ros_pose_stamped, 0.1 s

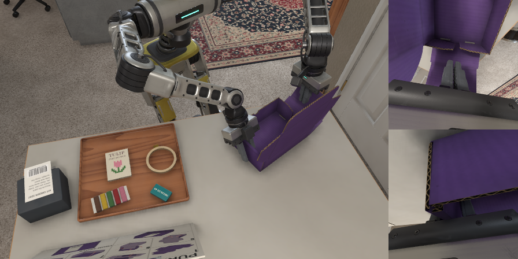R 563 -99 24, 54 0 -84, 0 100 0, 26. L 549 143 124, 7 6 -100, -99 11 -7, 4. Base. Camera 858 -523 822, -49 35 -80, 59 80 -2
right_pose: {position: {x: 0.5631, y: -0.0992, z: 0.0243}, orientation: {x: 0.000, y: 0.959, z: 0.002, w: 0.283}}
right_gripper: {position: 0.0255}
left_pose: {position: {x: 0.5492, y: 0.1433, z: 0.1239}, orientation: {x: -0.668, y: 0.743, z: -0.003, w: 0.048}}
left_gripper: {position: 0.0040}
base: {forward: 0.0000, left: 0.0000, turn_left: 0.000}

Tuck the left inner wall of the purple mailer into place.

right_pose: {position: {x: 0.5646, y: -0.1001, z: 0.0166}, orientation: {x: -0.001, y: 0.958, z: 0.002, w: 0.286}}
left_pose: {position: {x: 0.5514, y: 0.1611, z: 0.1401}, orientation: {x: -0.547, y: 0.831, z: 0.001, w: 0.106}}
left_gripper: {position: 0.0367}
base: {forward: -0.0001, left: 0.0000, turn_left: 0.000}
